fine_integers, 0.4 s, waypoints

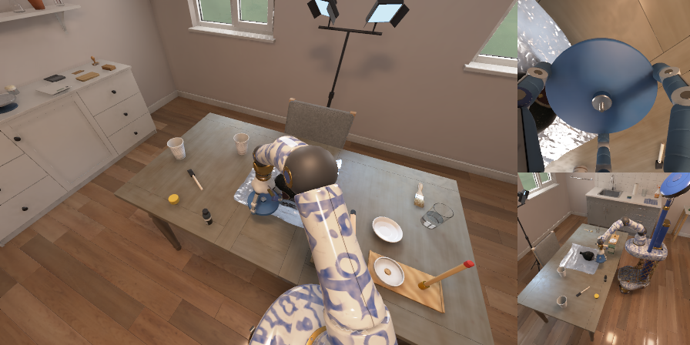R 508 307 129, -2 -1 -100, -24 97 0, 126, tips 0 -73 148, 60 34 149, -61 35 149. Base. Head 17 47. Camera 18 175 845, 65 20 -73, 29 -96 0
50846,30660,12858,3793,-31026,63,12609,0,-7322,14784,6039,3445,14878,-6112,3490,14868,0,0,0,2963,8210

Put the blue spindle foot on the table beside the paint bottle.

46646,38904,6809,5067,-30939,18,11136,0,-4354,14978,2279,1358,14780,-2255,1298,14769,-9,-10,-1,2959,8210
